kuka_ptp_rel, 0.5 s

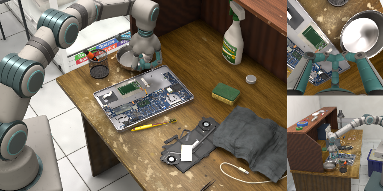R joints -43 44 20 53 4 64 6, 564 431 58, -5 3 -100, 81 58 -3, 0, tips 0 -7 161, 8 4 162, -7 5 160. Camera 193 -957 1361, 18 68 -71, 96 -28 -3

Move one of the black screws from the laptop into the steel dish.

PTP_REL {A1 -6.40, A2 12.43, A3 -6.12, A4 -12.31, A5 -3.22, A6 5.20, A7 1.64}
GRIP(1.4)
